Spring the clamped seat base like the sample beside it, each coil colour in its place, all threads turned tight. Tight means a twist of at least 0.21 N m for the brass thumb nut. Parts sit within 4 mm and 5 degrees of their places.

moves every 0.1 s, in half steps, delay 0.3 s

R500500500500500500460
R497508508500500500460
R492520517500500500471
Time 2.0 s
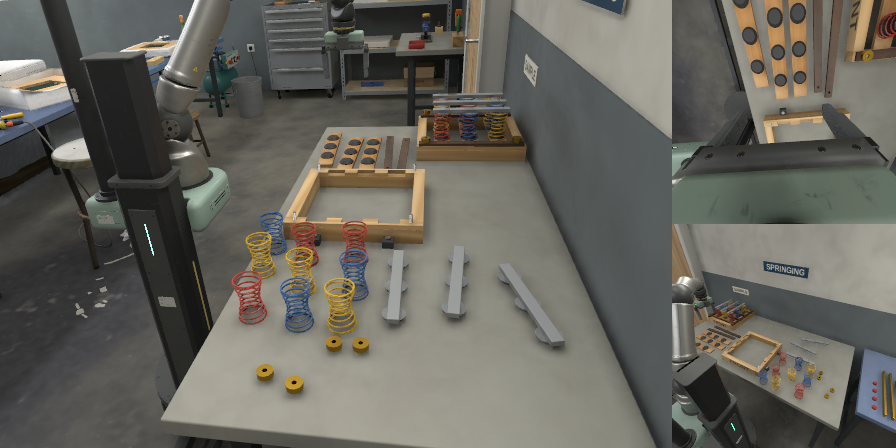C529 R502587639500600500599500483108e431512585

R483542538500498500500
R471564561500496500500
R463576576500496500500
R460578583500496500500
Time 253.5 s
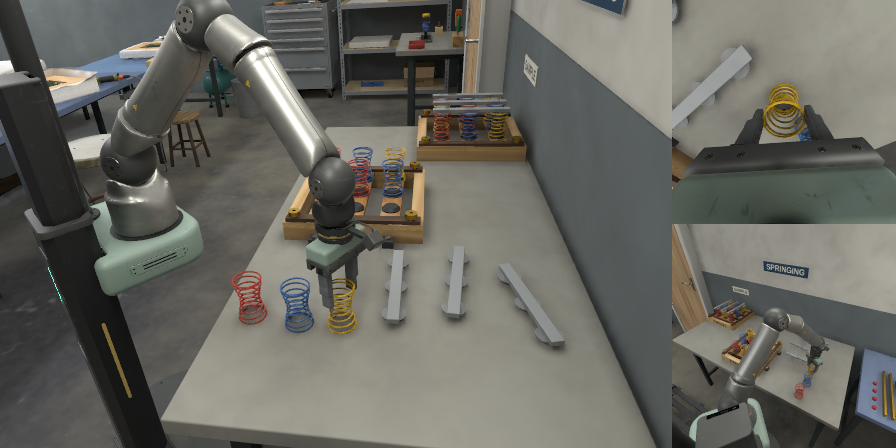C529 R493642436500600500437500423057e442525481

R504488513
R510470528
R517446551
R524430572
R532430589
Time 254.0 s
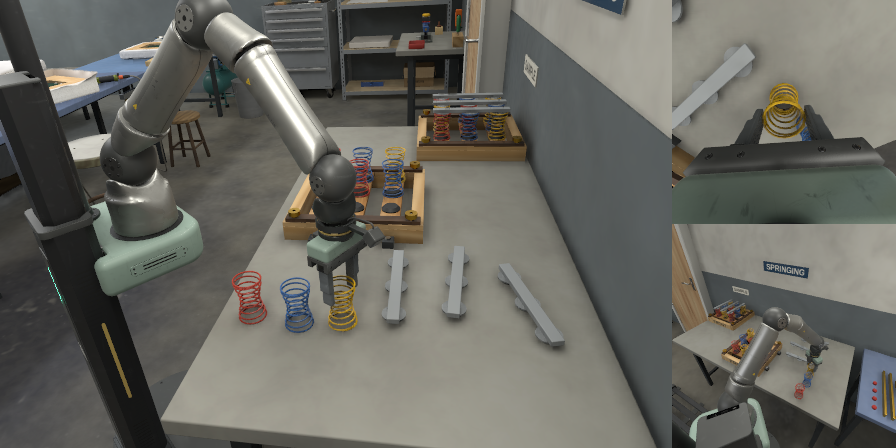C529 R494639439500600500437500423057e441523484

R534442600
R537462606
R537482608
R537496608
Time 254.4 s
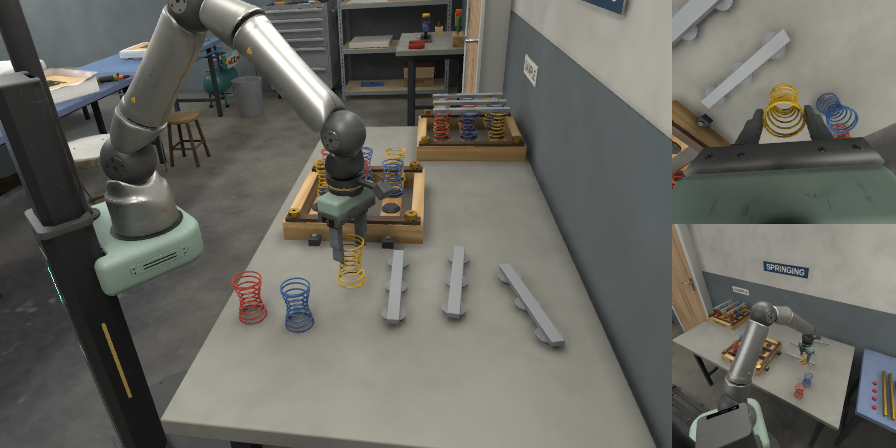C529 R501625457500600500437500423057e435516495

R537500608
R539500609
R539500609
R537498608
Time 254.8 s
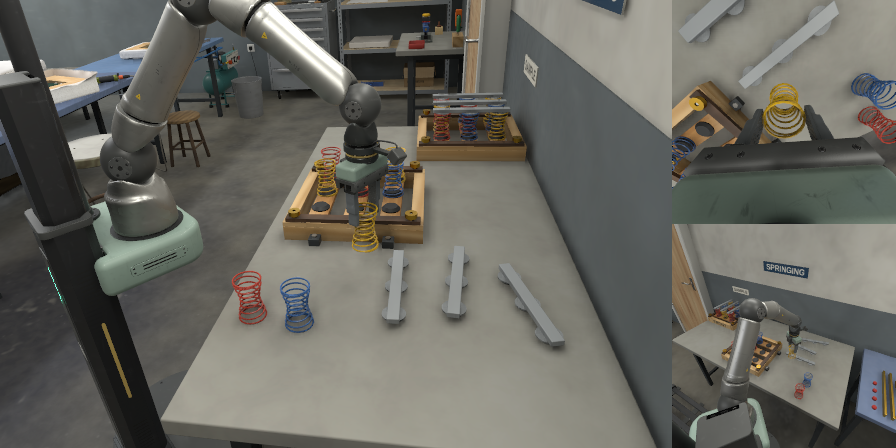C529 R510623484500600500437500423057e436516505

R537500608
R537500608
R536500604
R530502589
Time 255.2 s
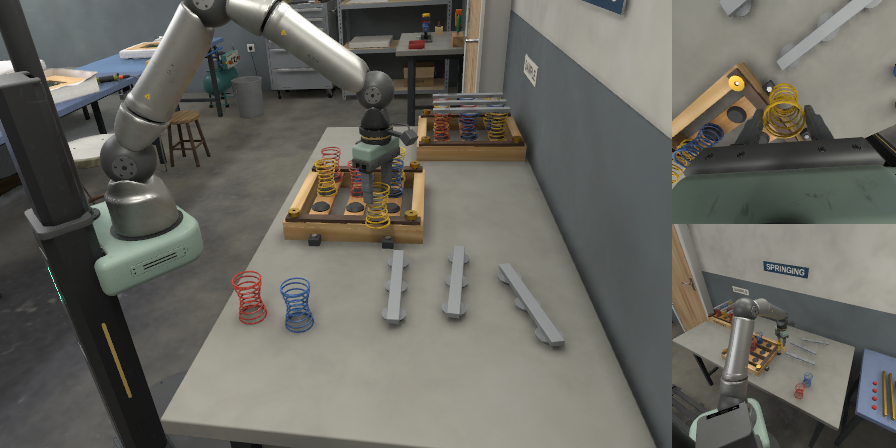C529 R517622505500600500437500423057e439519515

R524506572
R517510549
R510512530
R504508513
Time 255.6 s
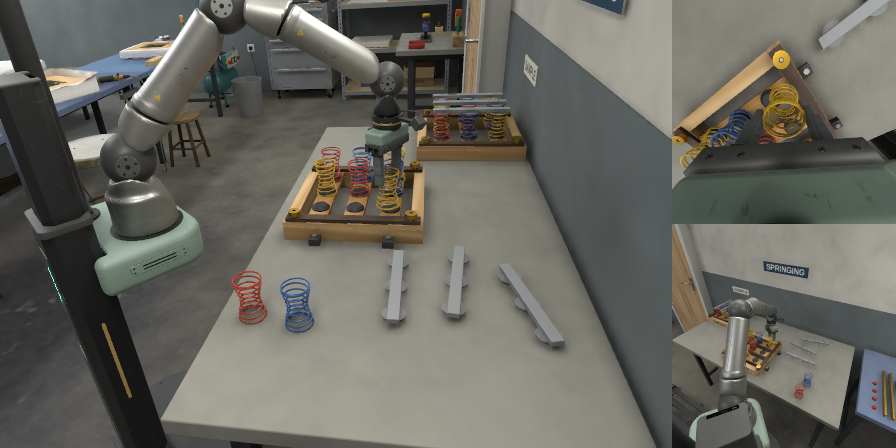C529 R524623525500600500437500423057e443524524

hold
hold
R500506500
R500512500
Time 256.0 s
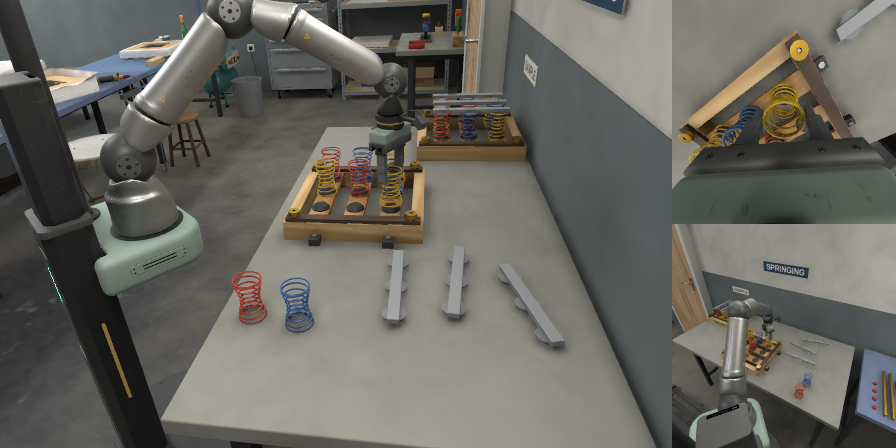C529 R525625529500600500437500423057e445526525

R500516500502498498500
R500518500
R500514498500500500500
R500510500
hold
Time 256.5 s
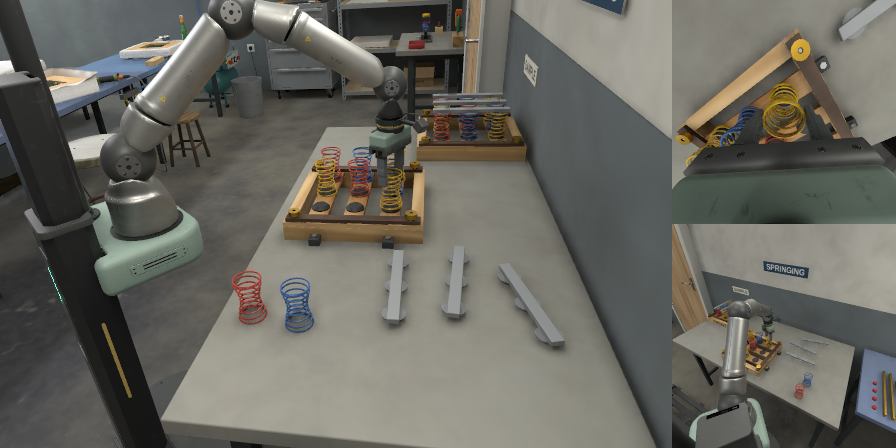C529 R525628529501600501437501422057e445527525

hold
hold
hold
R500502500500500500513
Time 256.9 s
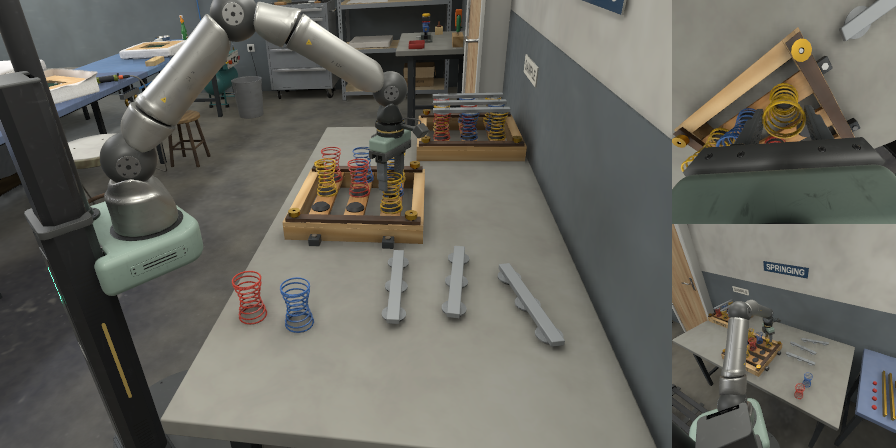C529 R526629529500600501437501422057e446527526

hold
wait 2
R500492500
R500478500
R495464491
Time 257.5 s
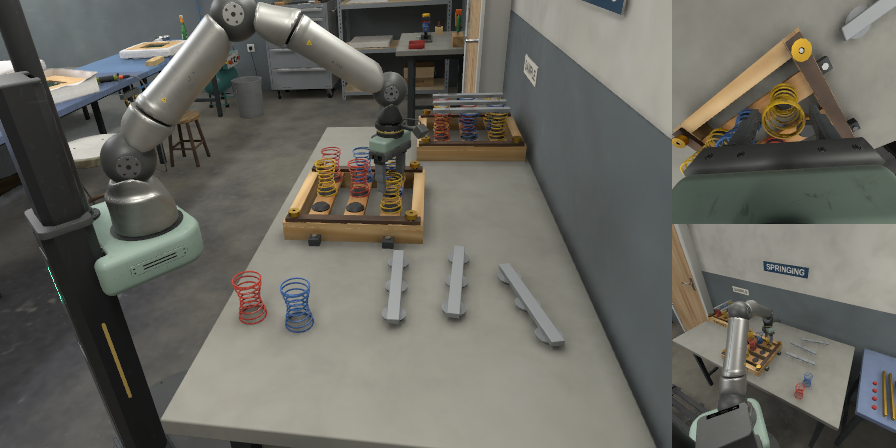C529 R525630529500600501437501422070e446528526

R485454476
R472458452
R459476430
R450492412500500500503
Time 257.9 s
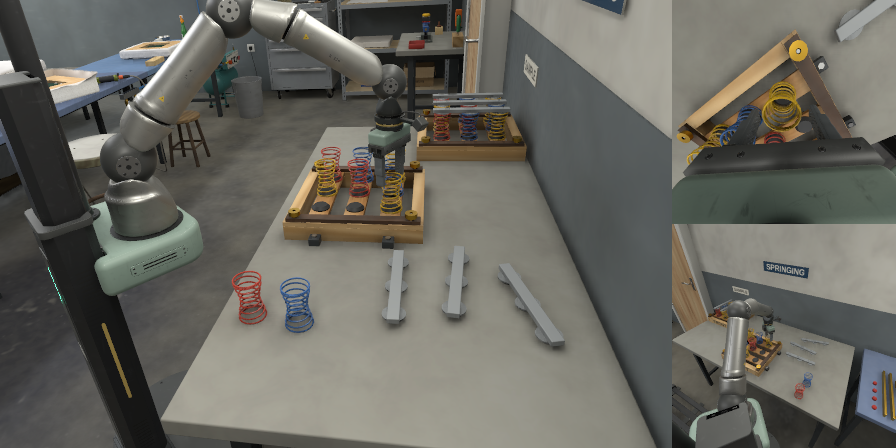C529 R523621526501600501437501422070e443524524

R443498401
R440500399
R440500399
R440500399
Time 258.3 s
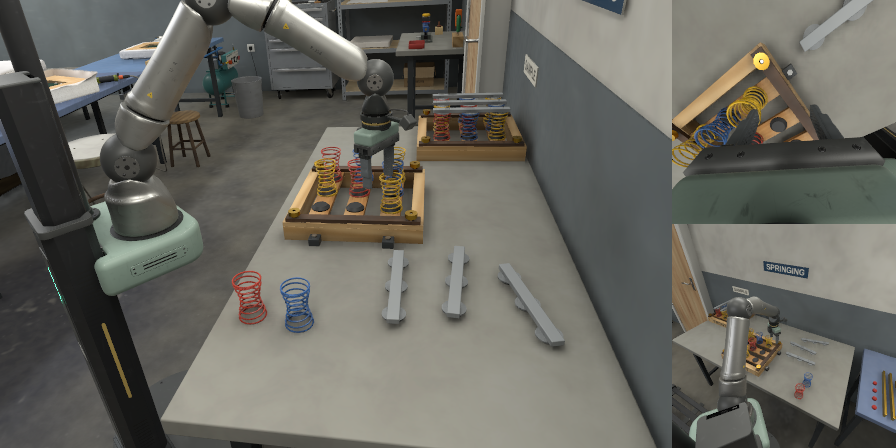C529 R514620509501600501437501422073e435516516

R440500397
R442500397
R442500399498502502500
R440504399
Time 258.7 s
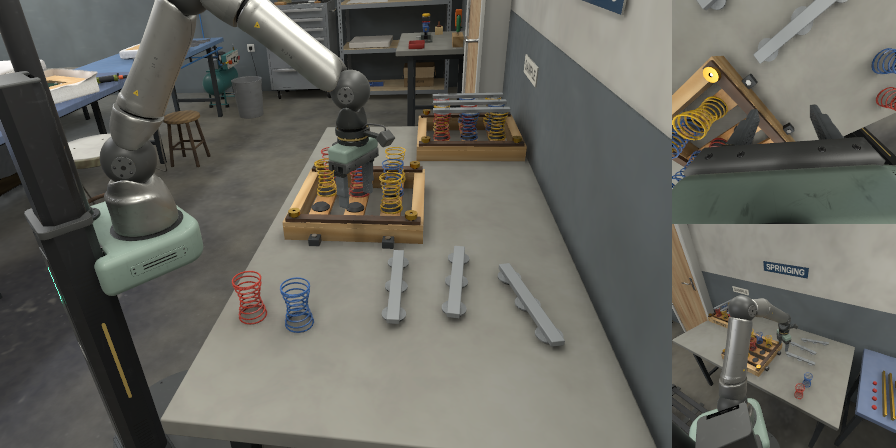C529 R500620486501600501437501422073e428511507

R440508399
R442522399
R443542401
R448554410
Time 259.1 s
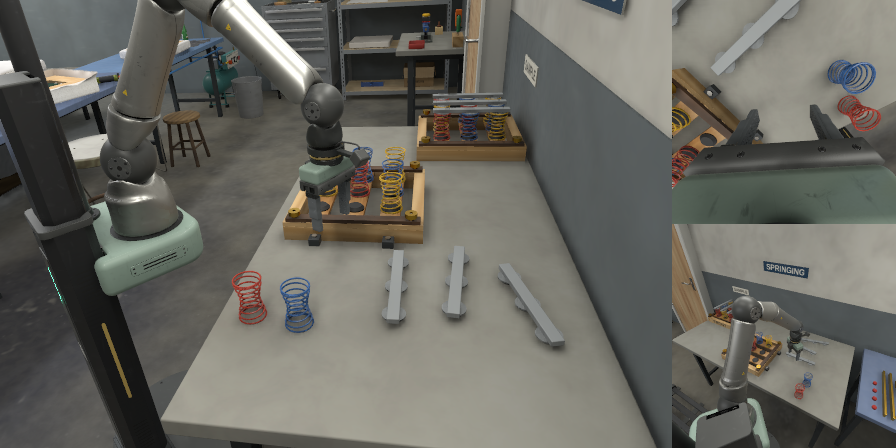C529 R487620464500600500437500423073e423509499

R454554423
R466542443
R479528463
R489514480
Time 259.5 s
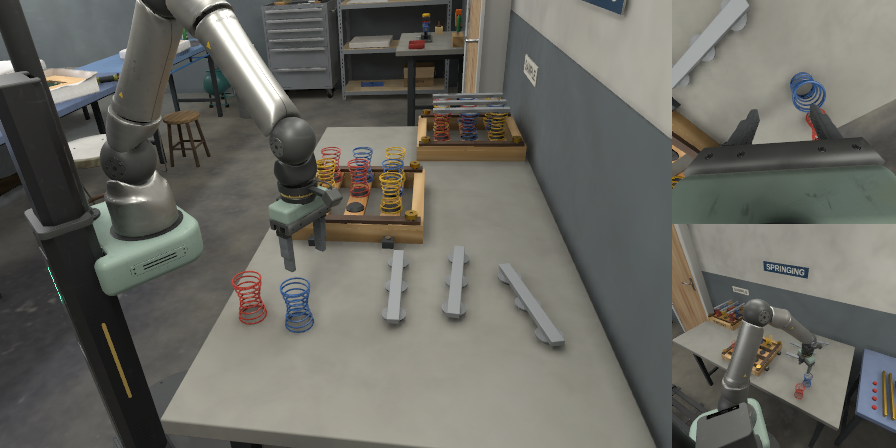C529 R476631444500600500437500423073e426512490

hold
hold
R500500500
hold
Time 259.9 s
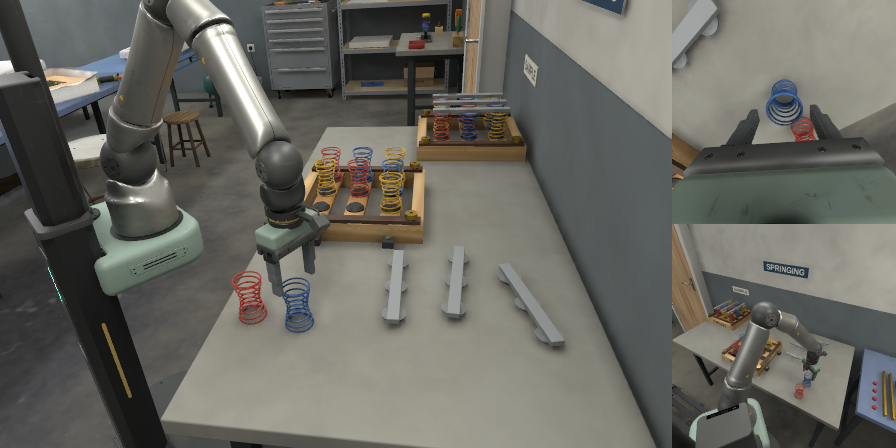C529 R472635438500600500436500423073e428513486

R500502500
R500506500
R500510500
R500512500
R500512500
R500512500
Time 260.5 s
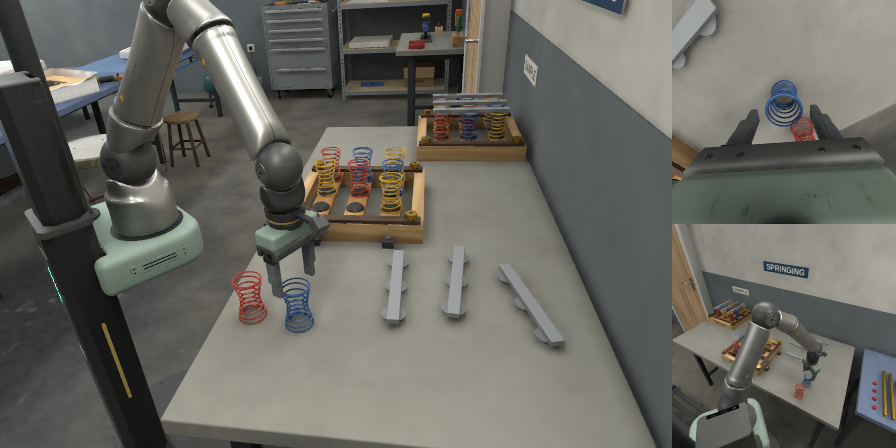C529 R472636438500600500436500423073e429514486

R500512500
R500510500
R500510500
R500512500
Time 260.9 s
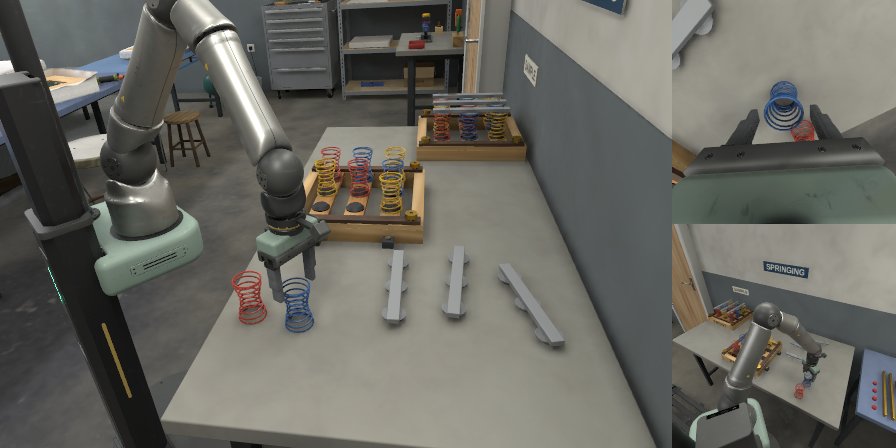C529 R472639438500600500436500423073e430515485

R500512500
R500510500
R500508500
hold
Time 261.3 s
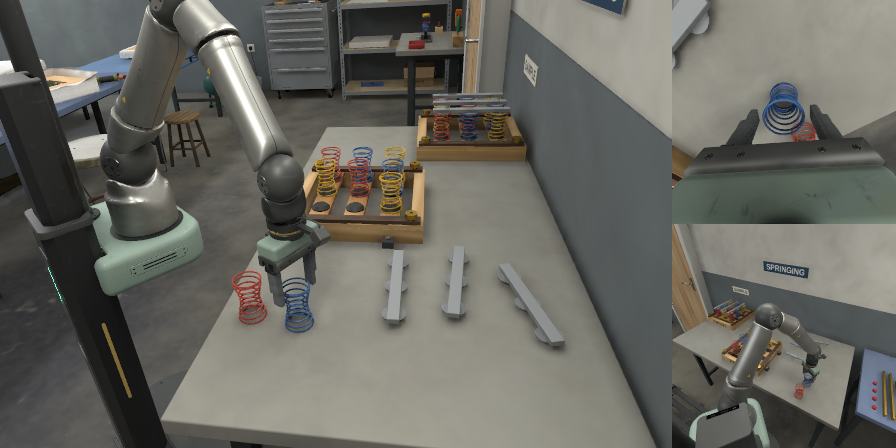C529 R472641438500600500436500423073e432516484

hold
R500500500500500500460
R500500500500500500460
R500500500500500500460
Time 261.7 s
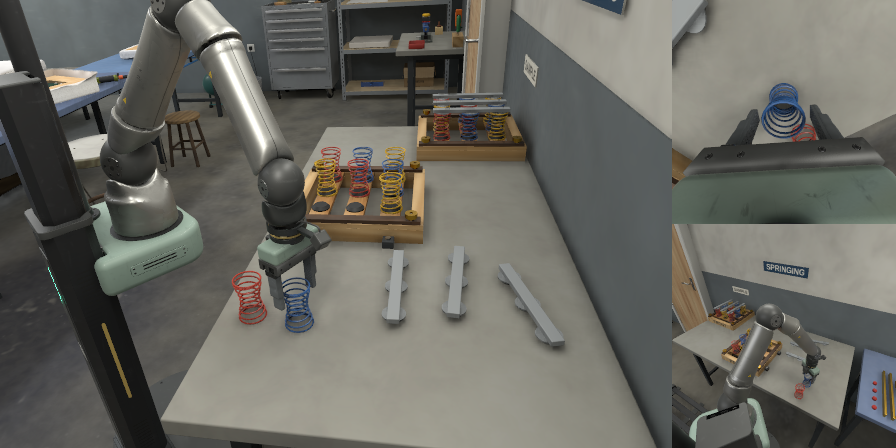C529 R472642438500600500436500423073e432516484

R500500500500500500490
R500500500500500500490
R500500500500500500490
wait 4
R504486513
R510470528
R517446553
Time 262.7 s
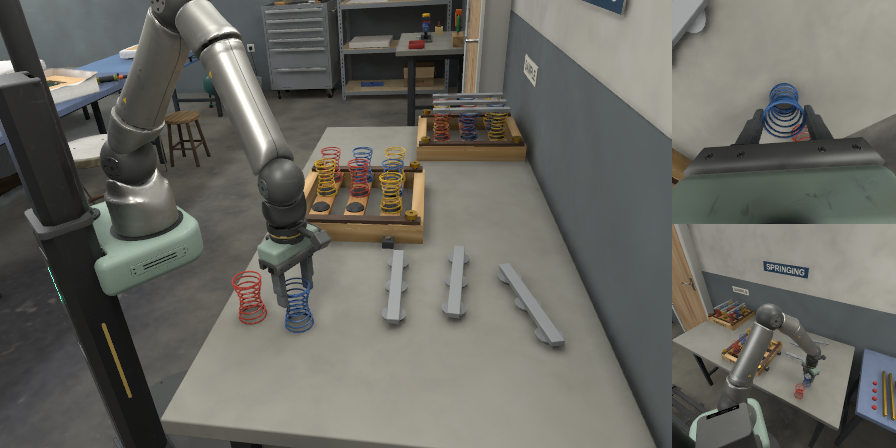C529 R472642438500600500436500423057e432516484

R524428574
R530428591
R532442601
R535466608
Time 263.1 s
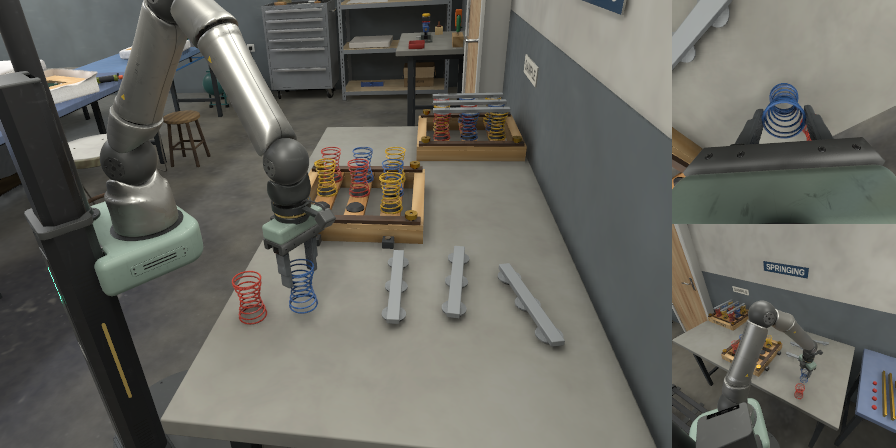C529 R476631449500600500436500423057e426511492

R535484610
R537496610
R537500610
R537500610
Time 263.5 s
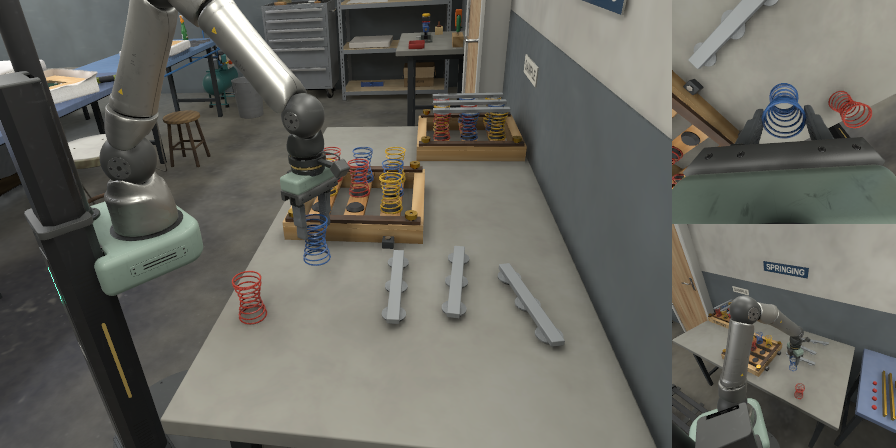C529 R483623472500600500436500423057e420507503

R535500610
R535500610
R535500610
R535498610
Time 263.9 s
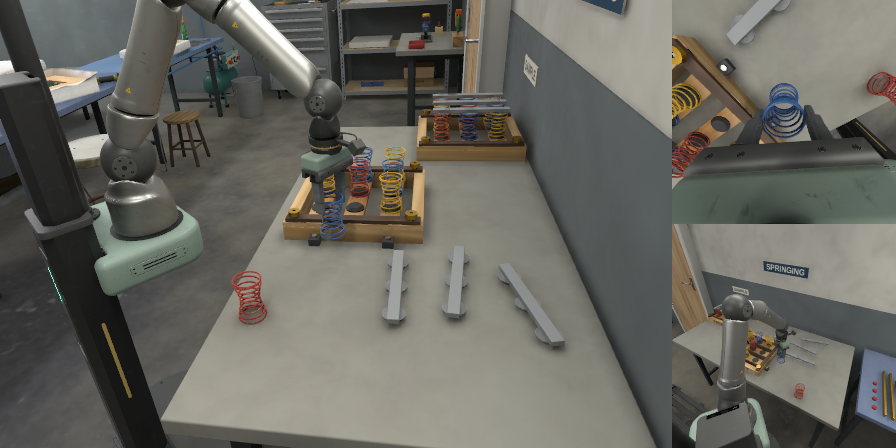C529 R491623497500600500436500423057e422508511

R536500606e522516531
R532502591e522518527
R524506572
R515510551502498500500
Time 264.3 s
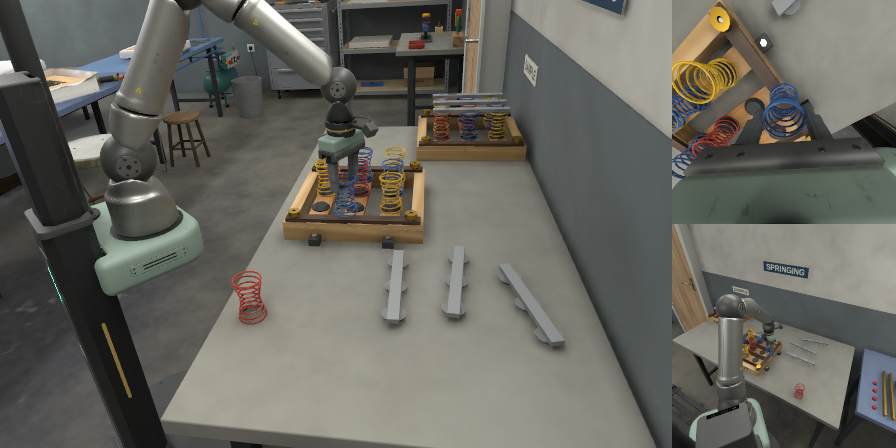C529 R499623521500600500436500423057e426511520

R510512530
R504508513
hold
hold
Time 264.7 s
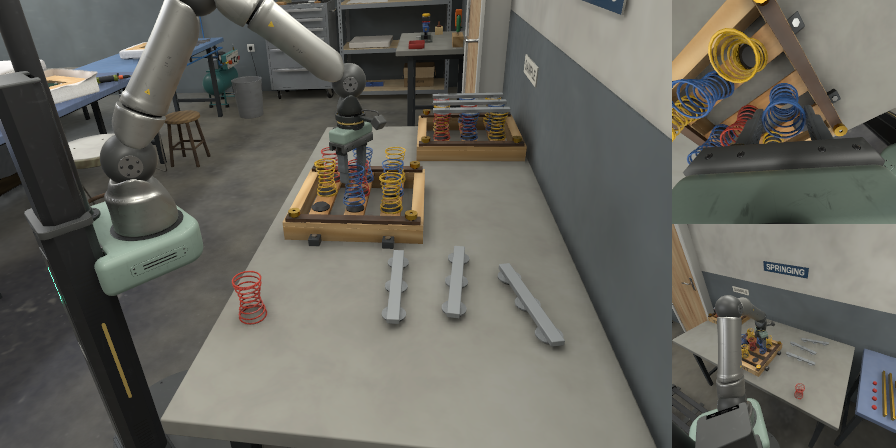C529 R503625533499600500437500422057e430514524

hold
R500506498
R500512498
R500518500
R498518500
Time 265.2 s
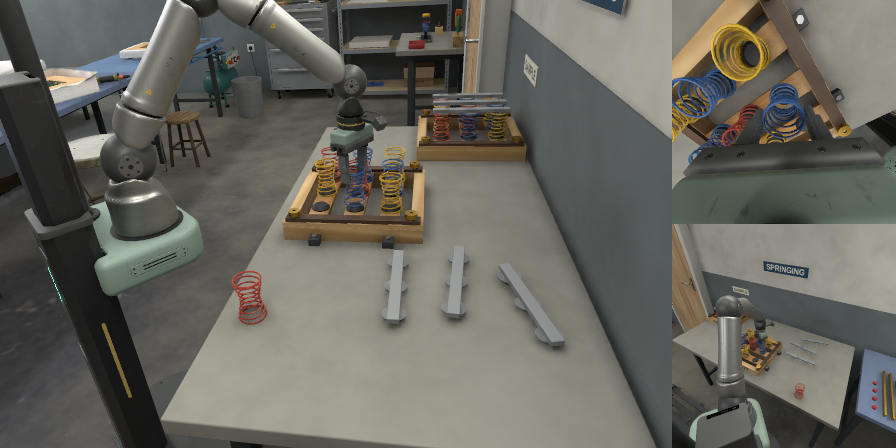C529 R503625533500600501437500422057e430515524

R498514498
R500508498
R500504500
hold
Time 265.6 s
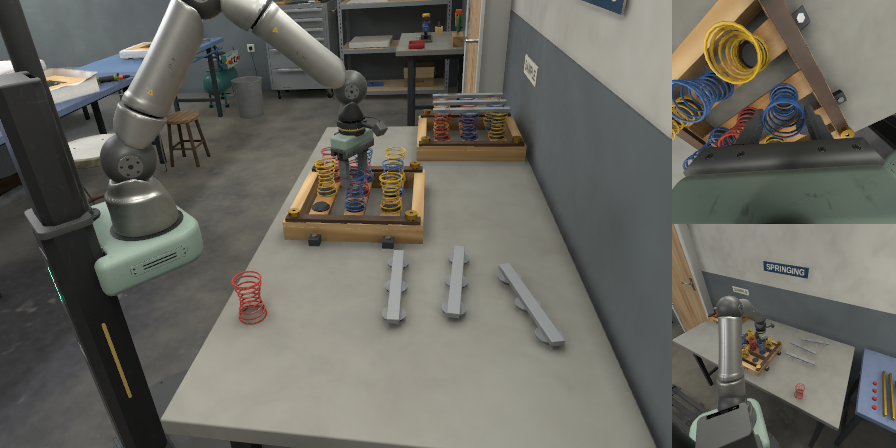C529 R503629533500600501437500422057e432516525

hold
R500502500500500500513
hold
hold
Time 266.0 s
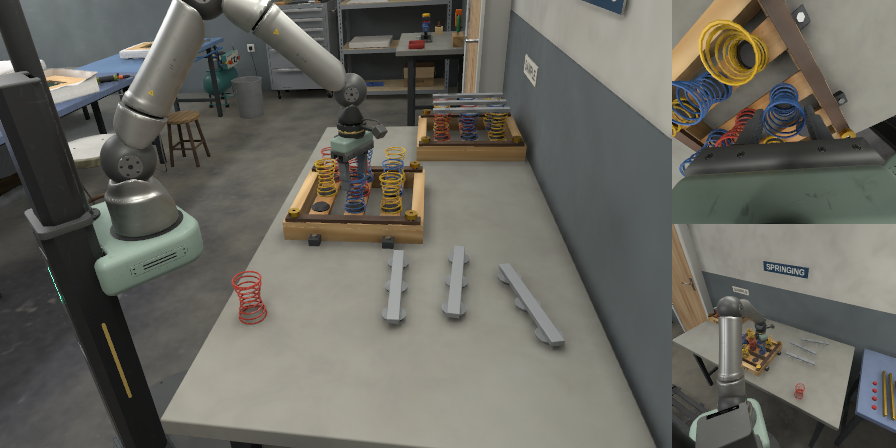C529 R503630533500600500437500422057e432516525

hold
R500492500
R500480500
R495466491
R487454478
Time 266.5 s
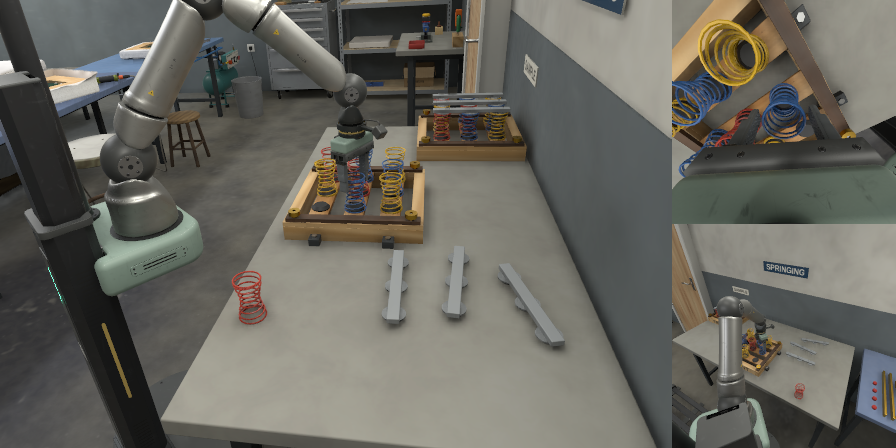C529 R503630533500600500437500422070e432516525

R472458458
R459476434
R449492416500502500503
R442498407
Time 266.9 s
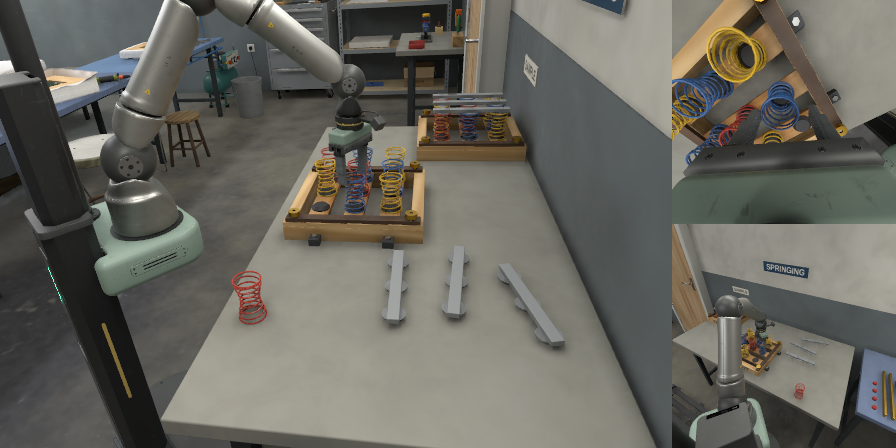C529 R501622530500600500437500422070e425511521

R437500402
R437500400
R439500401
R439500401
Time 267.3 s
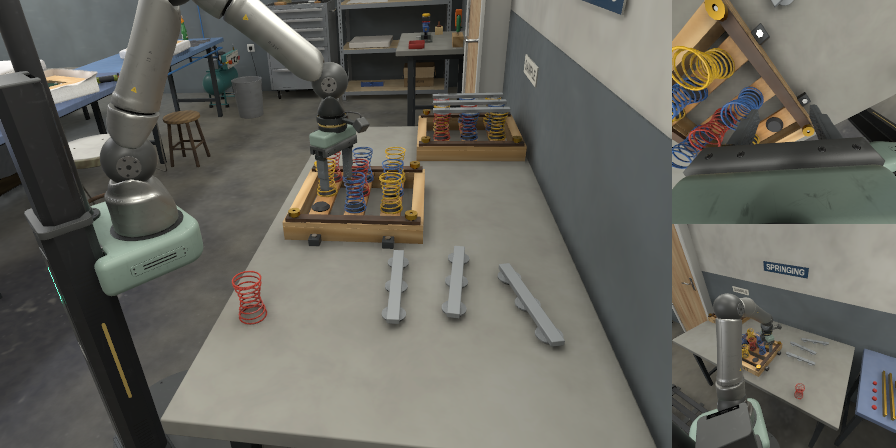C529 R489620511500600501436501423073e416506513

R437500402
R439500403
R439502401
R439508403
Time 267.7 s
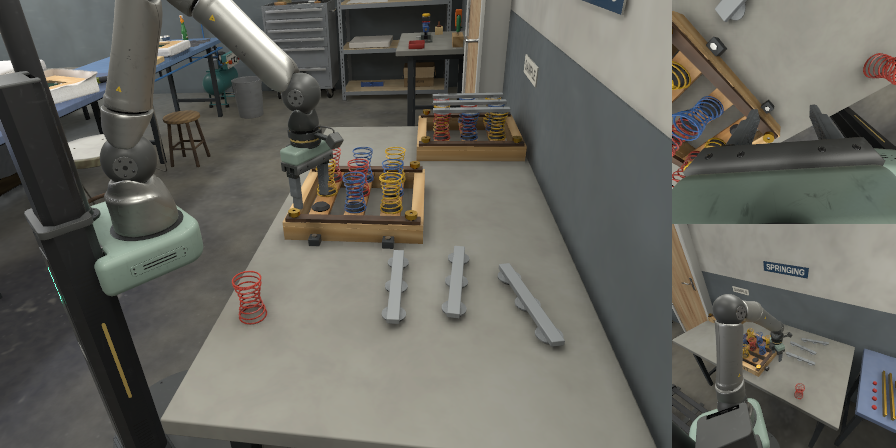C529 R475620489500600501436501423073e408502506

R439522404
R441542405
R446554414
R454552427
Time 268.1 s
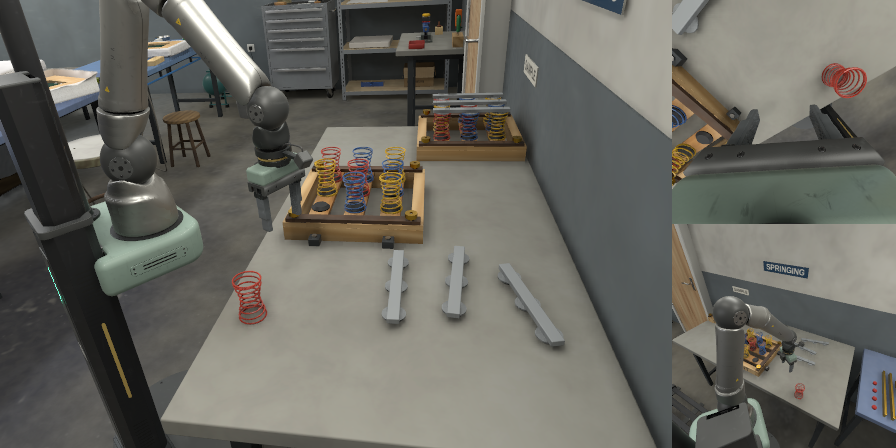C529 R462621467500600501436501423073e405502500

R465540445
R479526465498500500500
R489514480
hold
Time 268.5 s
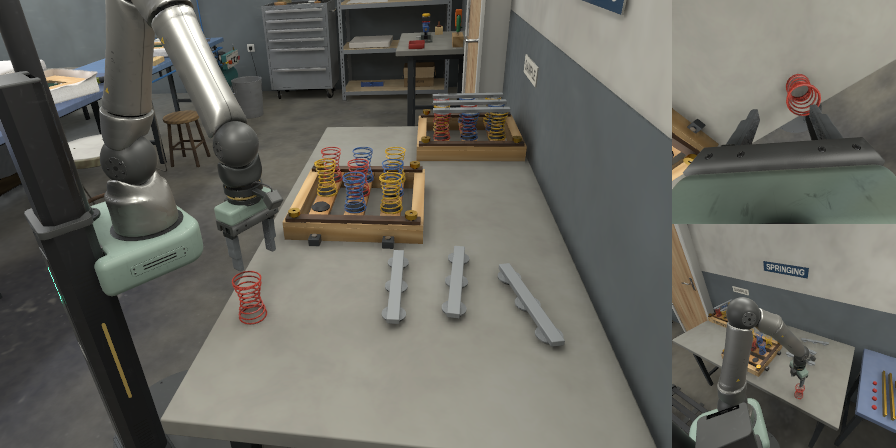C529 R451632450500600501436501423073e413505493

hold
hold
hold
hold
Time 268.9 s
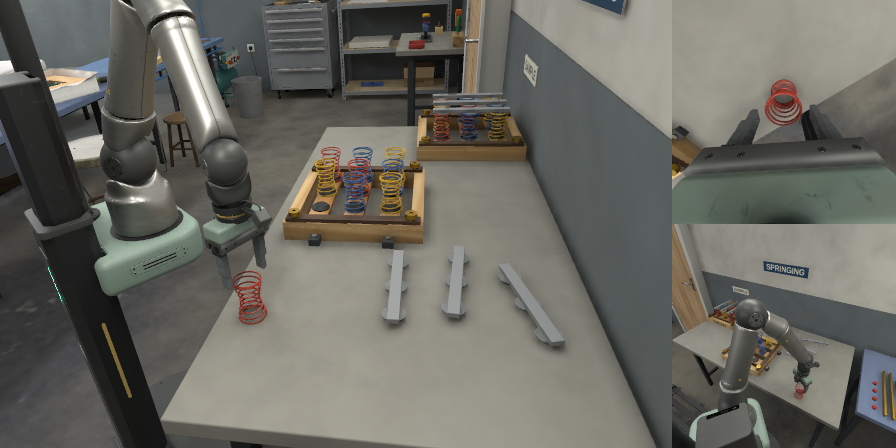C529 R448635446500600500436500423073e414506491

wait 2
R502502502
R502506500
R500510500
R500512500
R500512500
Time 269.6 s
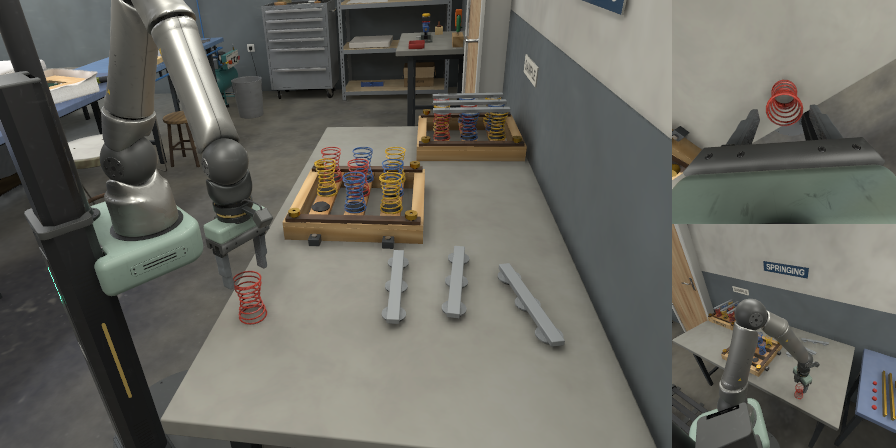C529 R449635446500600500436500423073e415506491

R500510500
R500510500
R500512500
R500512500
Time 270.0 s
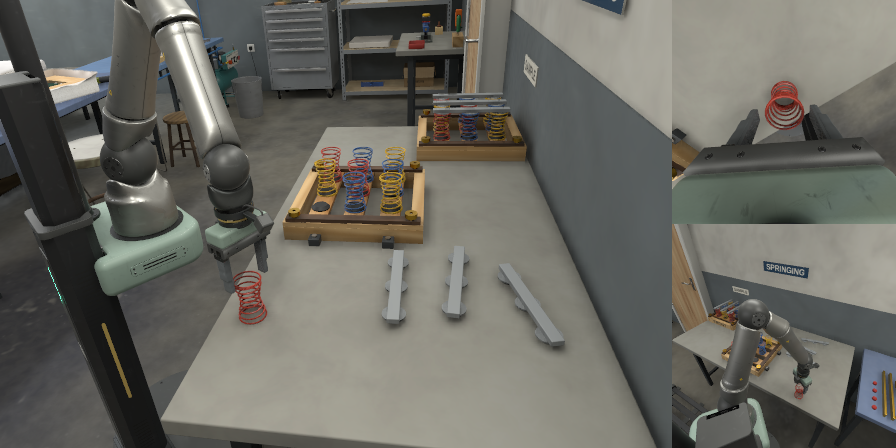C529 R449638446500600500436500423073e417507490

R500510500
R500510500
R500512500
R500508500
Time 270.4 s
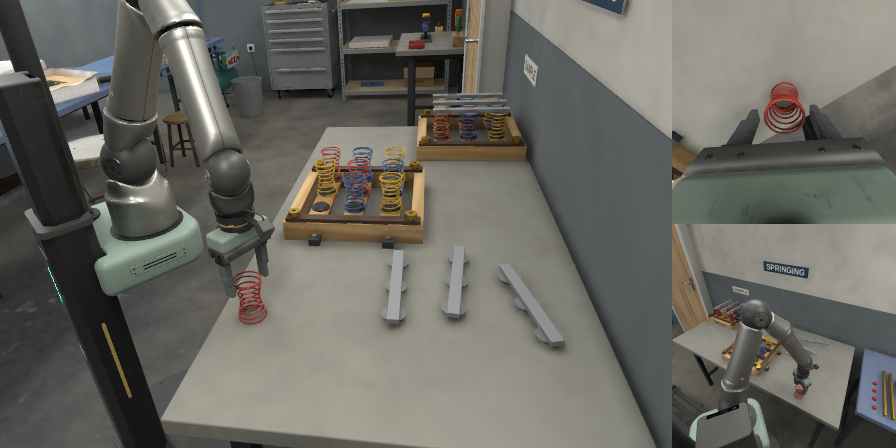C529 R449640446500600500436500423073e419508489

R500504500
hold
R500500500502498500460
R500500500502498500460
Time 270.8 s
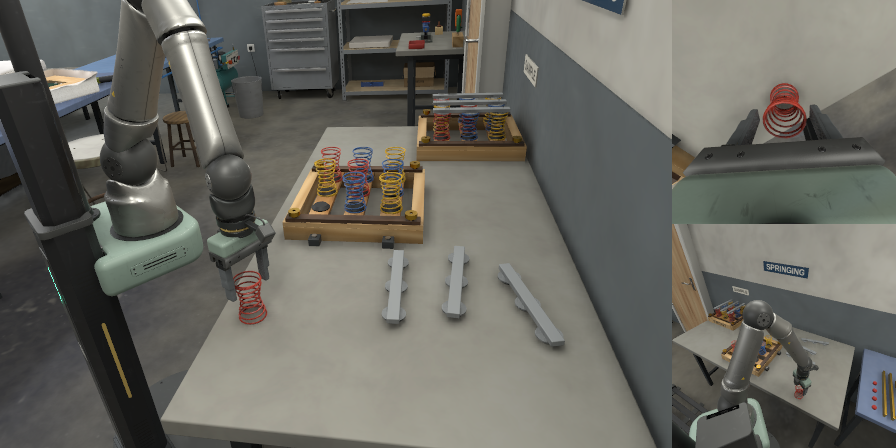C529 R449642446500600500436500423073e420509488

R500500500500500500460
R500500500498502500490
R500500500500500500490
R500500500500500500490
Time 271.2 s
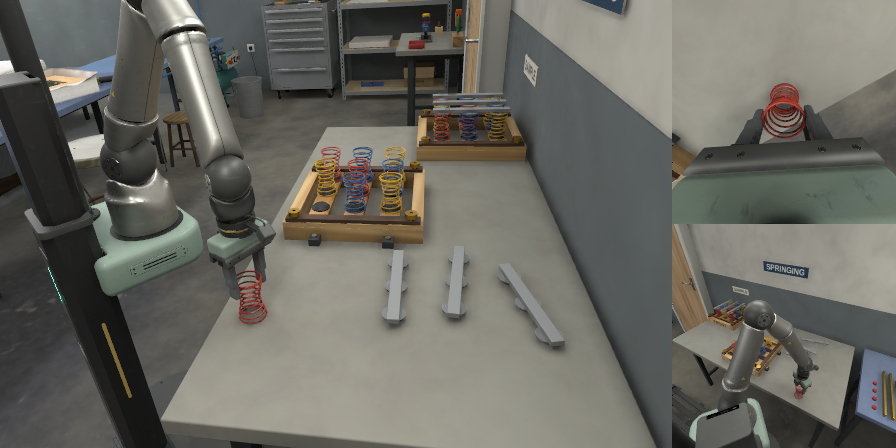C529 R449642446500600501437501422056e420509488

hold
hold
hold
hold
